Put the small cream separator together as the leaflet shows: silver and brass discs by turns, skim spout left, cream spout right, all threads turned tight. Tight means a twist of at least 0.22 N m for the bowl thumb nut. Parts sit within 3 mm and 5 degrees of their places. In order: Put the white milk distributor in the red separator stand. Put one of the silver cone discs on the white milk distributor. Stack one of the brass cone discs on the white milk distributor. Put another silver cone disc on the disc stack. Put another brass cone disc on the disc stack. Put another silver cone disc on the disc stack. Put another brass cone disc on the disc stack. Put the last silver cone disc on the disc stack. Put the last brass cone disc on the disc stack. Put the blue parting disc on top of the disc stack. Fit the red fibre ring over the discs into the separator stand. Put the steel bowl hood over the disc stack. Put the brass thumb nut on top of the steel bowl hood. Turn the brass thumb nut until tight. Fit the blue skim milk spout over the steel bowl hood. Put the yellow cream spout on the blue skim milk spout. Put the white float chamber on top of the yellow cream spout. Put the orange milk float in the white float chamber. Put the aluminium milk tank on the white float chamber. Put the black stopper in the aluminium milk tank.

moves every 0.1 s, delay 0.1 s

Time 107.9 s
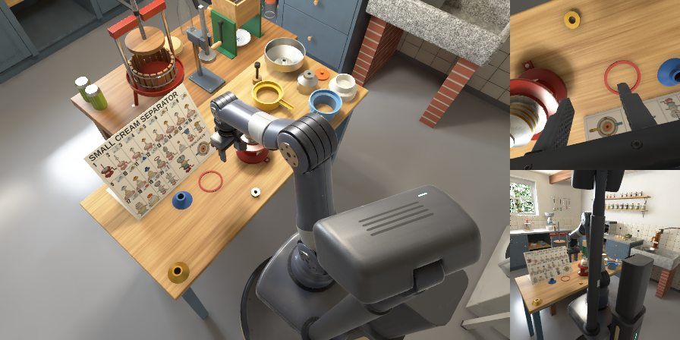C559 R480740406501600500434501425054e526640349

R478516454
R478515454
R478515454
R478516454
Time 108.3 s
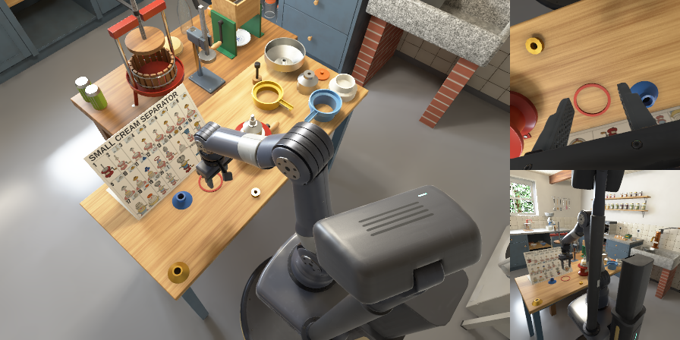C559 R471747387501600501434501425054e523639342

R478516454
R477516453
R478515454
R478516454
